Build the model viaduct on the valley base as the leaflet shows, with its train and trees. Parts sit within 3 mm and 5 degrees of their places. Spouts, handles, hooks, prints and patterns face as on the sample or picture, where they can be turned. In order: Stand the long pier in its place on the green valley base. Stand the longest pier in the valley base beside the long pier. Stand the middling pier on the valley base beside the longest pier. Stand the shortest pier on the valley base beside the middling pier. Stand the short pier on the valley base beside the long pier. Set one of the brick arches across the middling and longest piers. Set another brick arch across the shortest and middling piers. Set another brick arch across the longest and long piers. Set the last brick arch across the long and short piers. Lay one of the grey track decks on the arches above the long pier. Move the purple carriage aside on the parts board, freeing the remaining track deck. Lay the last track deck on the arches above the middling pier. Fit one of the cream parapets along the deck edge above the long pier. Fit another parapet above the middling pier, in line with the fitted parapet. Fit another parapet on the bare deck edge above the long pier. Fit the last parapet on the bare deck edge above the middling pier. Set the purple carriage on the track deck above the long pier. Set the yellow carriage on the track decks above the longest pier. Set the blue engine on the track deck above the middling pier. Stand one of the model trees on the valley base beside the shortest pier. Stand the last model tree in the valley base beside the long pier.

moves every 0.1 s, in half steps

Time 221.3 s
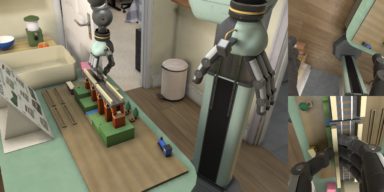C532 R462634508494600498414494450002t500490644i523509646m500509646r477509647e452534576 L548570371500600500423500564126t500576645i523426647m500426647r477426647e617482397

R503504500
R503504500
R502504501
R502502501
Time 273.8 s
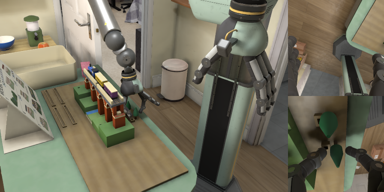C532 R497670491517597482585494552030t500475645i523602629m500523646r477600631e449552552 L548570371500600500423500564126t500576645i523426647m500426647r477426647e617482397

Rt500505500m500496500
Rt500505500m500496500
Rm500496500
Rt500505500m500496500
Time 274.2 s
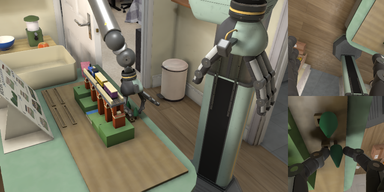C532 R497669491517597482585495552021t500481645i523602629m500519646r477600632e449552552 L548570371500600500423500564126t500576645i523426647m500426647r477426647e617482397

Rt500501500m500499500
Rt500507497i500498502m500489496r500501499
Rt500513495i500494505m500479491r500498502
Rt500518492m500472487r500495504
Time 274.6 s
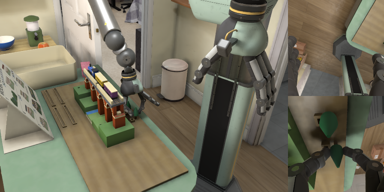C532 R497669491517597482585495552018t500482644i523601631m500518646r477599632e449552552 L548570371500600500423500564126t500576645i523426647m500426647r477426647e617482397

Ri500494505r500493505
Rt500518492i500494505r500493505
Ri500493505r500493505
Ri500493505r500493504
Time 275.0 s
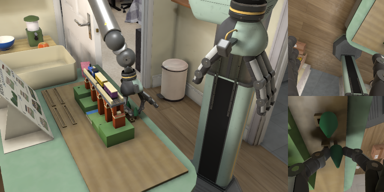C532 R497670491517597482585495552016t500483644i523593637m500517646r477591638e449552552 L548570371500600500423500564126t500576645i523426647m500426647r477426647e617482397

Ri500494504r500494504
Ri500494504
R503496500r500496502
R503488500r500498501
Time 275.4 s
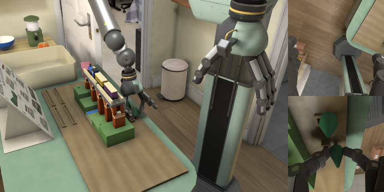C532 R497669491517597482585494552016t500483644i523586642m500517646r477585642e449552552 L548570371500600500423500564126t500576645i523426647m500426647r477426647e617482397

R502474501
R502458501r500498501
R502440501e492466517
R499420502e493456522
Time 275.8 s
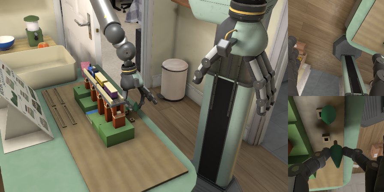C532 R497661491517597482585495552016t500483644i523585642m500517646r477582643e448547555 L548570371500600500423500564126t500576645i523426647m500426647r477426647e617482397

R492408507e496450532
R481400511500498500500e499446547
R467404520500494500500e509452557
R454406528500490500500e514452571
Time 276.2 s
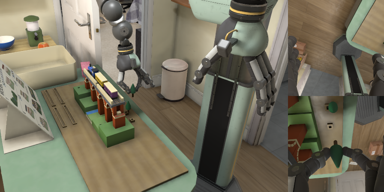C532 R493640493517597482584495554016t500483644i523585642m500517646r477582644e449537565 L548570371500600500423500564126t500576645i523426647m500426647r477426647e617482397

R443416535500486500500
R431424541500484500500
R423436544501482498500
R418448545501480498500
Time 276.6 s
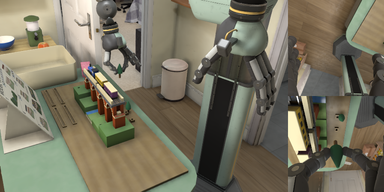C532 R478624501520597484577495563016t500483644i523585642m500517646r477582644e455531583 L548570372500600500423500564126t500576645i523426647m500426647r477426647e617482397

R412458546500478500500
R408468548500478500500
R405478551500478500500
R406488554500476500500
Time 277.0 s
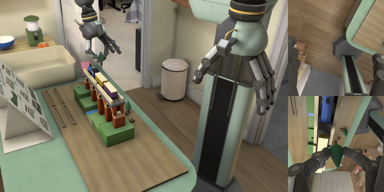C532 R458617512523596486566495575016t500483644i523585642m500517646r477582644e459531591 L548570371500600500423500564126t500576645i523426647m500426647r477426647e617482397

R407502552500476500500
R410520549502478501500
R418540545502480501500
R431560538502484501500
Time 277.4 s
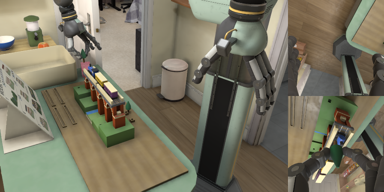C532 R438621523526596490553494585016t500483644i523585642m500517646r477582644e458531589 L548570372500600500423500564126t500576645i523426647m500426647r477426647e617482397

R452574526500488503500e480502467
R473582515e482504468
R490582507
R499574502
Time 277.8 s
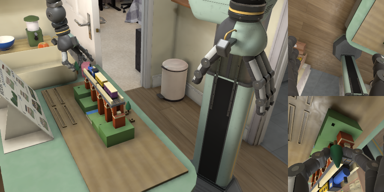C532 R430638527526596492548494587016t500483644i523585642m500517646r477582644e455533582 L548570371500600500423500564126t500576645i523426647m500426647r477426647e617482397

R503560500
R503548500
R503534500
R503520500
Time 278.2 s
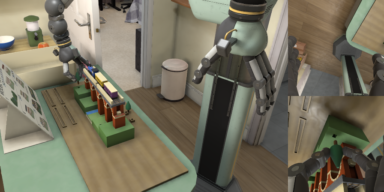C532 R430650527526596492548494587016t500483644i523585642m500517646r477582644e453536578 L548570371500600500423500564126t500576645i523426647m500426647r477426647e617482397

R504510501
hold
hold
hold
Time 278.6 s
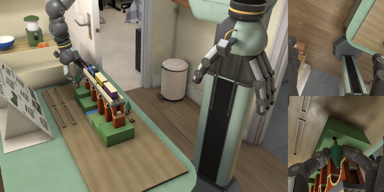C532 R430651527525596492548495587016t500483644i523585642m500517646r477582644e453536578 L548570372500600500423500564126t500576645i523426647m500426647r477426647e617482397

R501502498502500501500
R501506498502500504500
R503508500
R504506501
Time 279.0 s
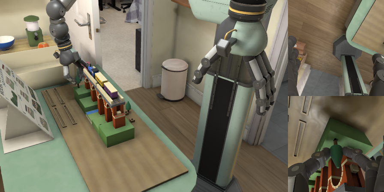C532 R430653526524597493548495587016t500483644i523585642m500517646r477582644e453537577 L548570371500600500423500564126t500576645i523426647m500426647r477426647e617482397

R503506502
R503506502
hold
R503500500
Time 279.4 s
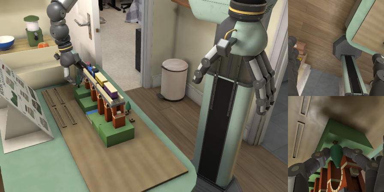C532 R430654527524597493548495587016t500483644i523585642m500517646r477582644e452537577 L548570372500600500423500564126t500576645i523426647m500426647r477426647e617482397

hold
hold
R503504500
R503512500502500501500
R503516500
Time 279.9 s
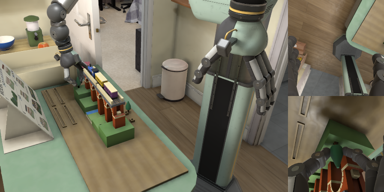C532 R430656526524597493548494587016t500483644i523585642m500517646r477582644e452538576 L548570372500600500423500564126t500576645i523426647m500426647r477426647e617482397

R503514500
R502508501
hold
hold
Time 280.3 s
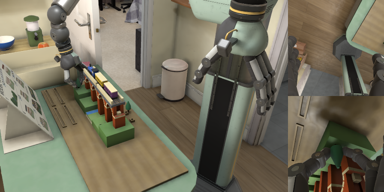C532 R430657526524597493548494587016t500483644i523585642m500517646r477582644e452538575 L548570371500600500423500564126t500576645i523426647m500426647r477426647e617482397

hold
Rt500513495m500479492r500499500
Rt500504499m500493498
Rt500499500m500500501r500501500
Rm500501500r500501500
Rt500499500
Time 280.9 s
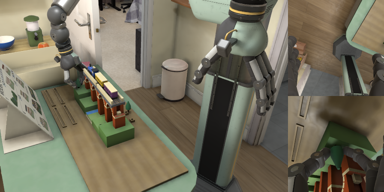C532 R430658526524597493548494587020t500482644i523585642m500520647r477582644e452538575 L548570371500600500423500564126t500576645i523426647m500426647r477426647e617482397

Rt500499500m500500499
Rt500497500m500502500
R504498501t500492500i500506496m500506500r500507496
Rt500492500i500509494r500511493
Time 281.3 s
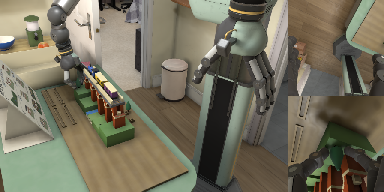C532 R430658527524597493548494587028t500477644i523587641m500523646r477585642e452538575 L548570372500600500423500564126t500576645i523426647m500426647r477426647e617482397

Ri500513491m500503500r500512493
R503496500i500512491m500501500r500511492
R503488500r500510492
R503476500i500505495r500508493
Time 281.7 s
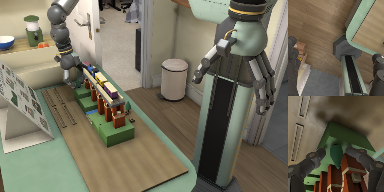C532 R430657526524597493548494587034t500473644i523600631m500525646r477598633e452538575 L548570371500600500423500564126t500576645i523426647m500426647r477426647e617482397

R503456500
R504436501i500502498
R512416497i500502498r500502499
R522404494498500499500
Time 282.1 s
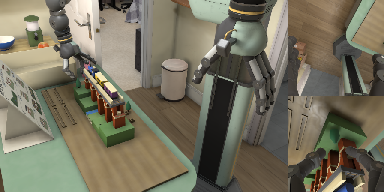C532 R432642526523597493548495587034t500473644i523599633m500525646r477603629e454535581 L548570372500600500423500564126t500576645i523426647m500426647r477426647e617482397

R535400487496500499500
R549406482496500499500
R564424476493498500500i500503498
R575446472490498500500
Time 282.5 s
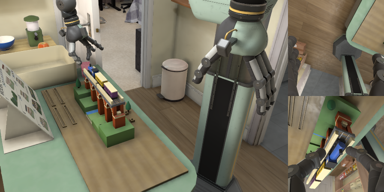C532 R443624521523597488548499588034t500473644i523599632m500525646r477603629e459532591 L548570371500600500423500564126t500576645i523426647m500426647r477426647e617482397

R586470467488500499500i500504496
R596490463487500497500i500503497
R602504459487498497500
R600512458486498499500
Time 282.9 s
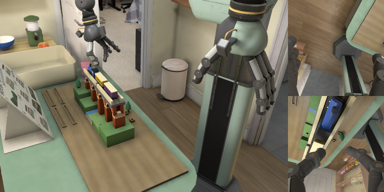C532 R463622513524595480547507588034t500473644i523602629m500525646r477603629e463533597 L548570372500600500423500564126t500576645i523426647m500426647r477426647e617482397

R598528461486500499500
R592544465488500499500
R583562468488500499500
R569574472490500500500
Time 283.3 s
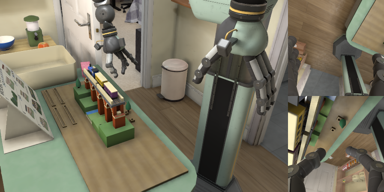C532 R482633505524593472548514587034t500473644i523602629m500525646r477603629e462534595 L548570371500600500423500564126t500576645i523426647m500426647r477426647e617482397

R550578480493500500500
R534576488494500501500
R521566496
R511552499
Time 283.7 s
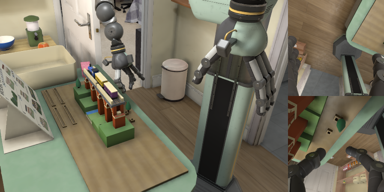C532 R488649503524592469548517586034t500473644i523602629m500525646r477603629e457538587 L548570371500600500423500564126t500576645i523426647m500426647r477426647e617482397

R506536499
R503520500
R502508501
R502502501500500500500
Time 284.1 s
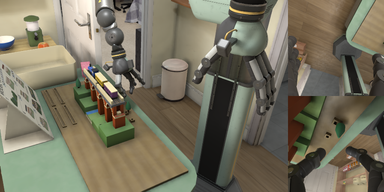C532 R489653502524592469548517586034t500473644i523602629m500525646r477603629e456541584 L548570371500600500423500564126t500576645i523426647m500426647r477426647e617482397

hold
hold
R502502501
R502510501500498500500
R503522500
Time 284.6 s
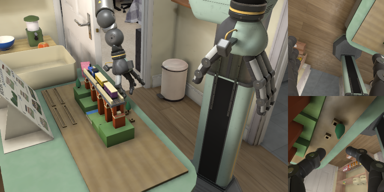C532 R489654503524592469547517587034t500473644i523602629m500525646r477603629e456541583 L548570371500600500423500564126t500576645i523426647m500426647r477426647e617482397

R503530500
R502540501e489514471
R502544501
R500538500
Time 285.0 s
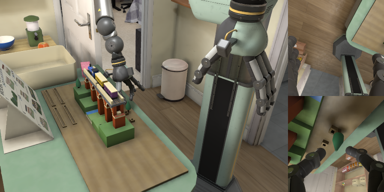C532 R489662502525592469547517587034t500473644i523602629m500525646r477603629e454544578 L548570371500600500423500564126t500576645i523426647m500426647r477426647e617482397

R502532501e498522486
R503522502
R504512501
hold
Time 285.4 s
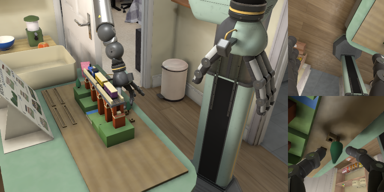C532 R489668502525592469547517587034t500473644i523602629m500525646r477603629e453547576 L548570371500600500423500564126t500576645i523426647m500426647r477426647e617482397

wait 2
Rt500502500m500497500
Rt500504500m500496500
Rt500504501
Rt500503501m500496501
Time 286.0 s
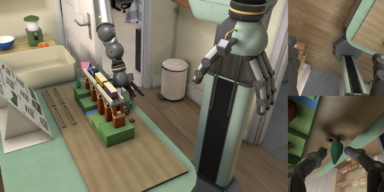C532 R489668502525592469547517587029t500475644i523602629m500522646r477603629e453547576 L548570371500600500423500564126t500576645i523426647m500426647r477426647e617482397

Rt500504500m500496500
Rt500505500m500495500
Rt500505500m500495500
Rt500505500m500495500
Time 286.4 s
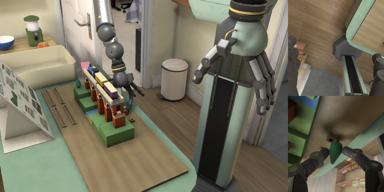C532 R489668502525592469547517587020t500479645i523602629m500518647r477603629e453547576 L548570371500600500423500564126t500576645i523426647m500426647r477426647e617482397

Rt500503499m500495498
Rt500509496i500496504m500485493r500497502
Rt500516493i500494505m500475488r500494505
Rt500518492i500494505m500473486r500494505
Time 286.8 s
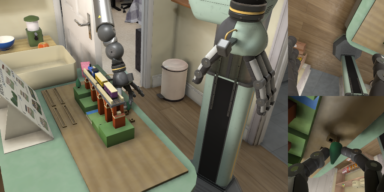C532 R489668502525592469547517587017t500481644i523600632m500516646r477600631e453547576 L548570371500600500423500564126t500576645i523426647m500426647r477426647e617482397

Ri500494505m500473487r500494505
Rt500518493i500494505r500494505
Ri500493505r500493505
Rr500493505
